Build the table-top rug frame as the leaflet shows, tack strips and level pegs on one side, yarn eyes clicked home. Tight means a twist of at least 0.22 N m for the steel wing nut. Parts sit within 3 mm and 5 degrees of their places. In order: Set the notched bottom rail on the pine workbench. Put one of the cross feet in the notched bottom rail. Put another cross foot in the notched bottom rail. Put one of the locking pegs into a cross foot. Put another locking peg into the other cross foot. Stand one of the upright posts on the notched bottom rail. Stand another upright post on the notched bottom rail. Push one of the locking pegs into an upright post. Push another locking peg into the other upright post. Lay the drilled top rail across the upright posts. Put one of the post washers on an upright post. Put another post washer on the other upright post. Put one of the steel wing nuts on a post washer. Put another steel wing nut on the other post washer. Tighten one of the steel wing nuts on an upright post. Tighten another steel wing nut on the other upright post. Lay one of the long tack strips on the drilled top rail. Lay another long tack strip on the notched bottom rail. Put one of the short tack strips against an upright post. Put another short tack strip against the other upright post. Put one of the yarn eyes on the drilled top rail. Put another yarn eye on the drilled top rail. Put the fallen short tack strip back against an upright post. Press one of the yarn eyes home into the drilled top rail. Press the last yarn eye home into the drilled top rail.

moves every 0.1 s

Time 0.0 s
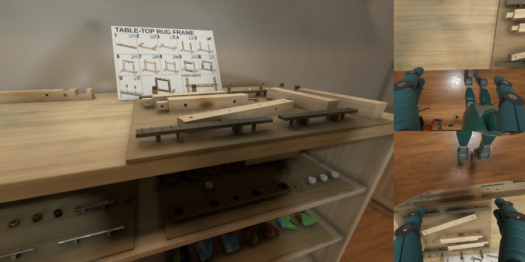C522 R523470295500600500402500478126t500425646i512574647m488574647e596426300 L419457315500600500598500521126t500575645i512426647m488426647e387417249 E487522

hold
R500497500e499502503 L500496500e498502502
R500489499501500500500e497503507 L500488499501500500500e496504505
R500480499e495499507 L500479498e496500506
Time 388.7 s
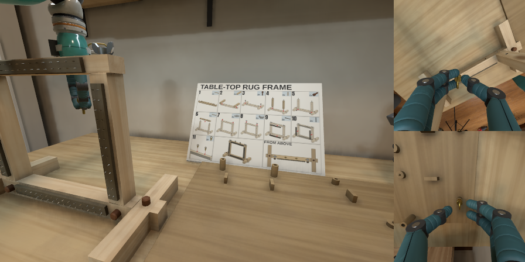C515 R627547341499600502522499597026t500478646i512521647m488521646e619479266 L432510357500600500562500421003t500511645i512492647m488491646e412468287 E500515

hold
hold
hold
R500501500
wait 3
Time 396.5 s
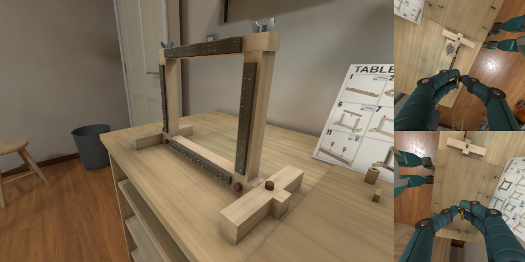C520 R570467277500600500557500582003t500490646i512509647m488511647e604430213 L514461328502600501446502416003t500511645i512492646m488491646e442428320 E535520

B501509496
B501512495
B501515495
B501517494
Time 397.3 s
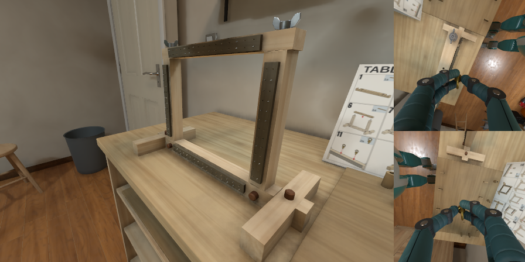C520 R570467277500600501557500582003t500490646i512509647m488511647e604430213 L514461328501600501446502416003t500511645i512492646m488491646e442429320 E535520

B502529489
B502531488
B502533488
B502535487
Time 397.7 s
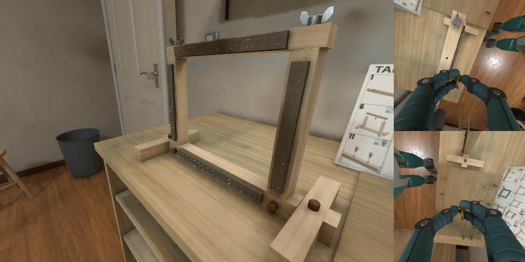C520 R570467277500600500557500582003t500490646i512509647m488511647e604430213 L514461328501600501446502416003t500511645i512492646m488491646e442429320 E535520

B503536486
B503537486
B503538486
B502538485
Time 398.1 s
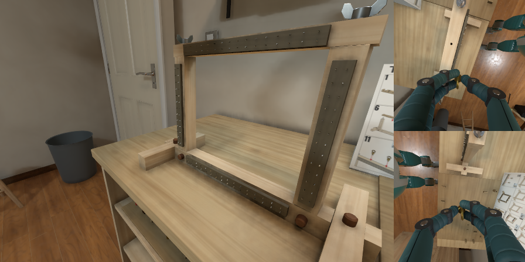C520 R570467277500600500557500582003t500490646i512509647m488511647e604430213 L514461328501600501446502416003t500511645i512492646m488491646e442429320 E535520

B502539485
B503539485
B503539485
B503539485
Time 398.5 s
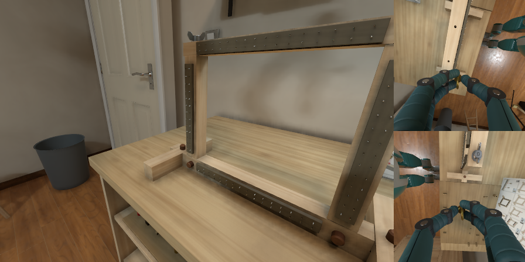C520 R570467277500600500557500582003t500490646i512509647m488511647e604430213 L514461328502600501446502416003t500511645i512492646m488491646e442428320 E535520

B503539485
B503538486
B502537486
B502536487
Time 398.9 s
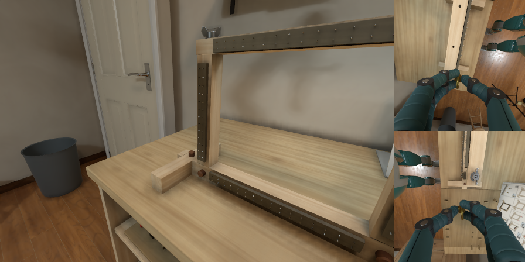C520 R570467277500600500557500582003t500490646i512509647m488511647e604430213 L514461328502600501446502416003t500511645i512492646m488491646e443428320 E535520

B502535487
B502533487
B502531488
B502529489
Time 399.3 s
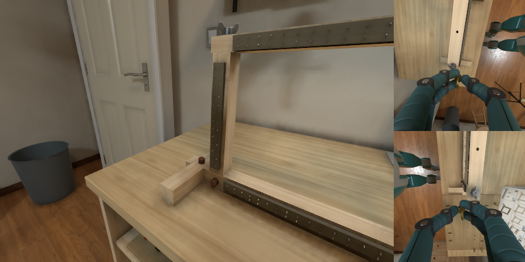C520 R570467277500600500557500582003t500490646i512509647m488511647e604430213 L514461328502600501446502416003t500511645i512492646m488491646e443429320 E535520

B502528490
B502526490
B502523491
B501520492
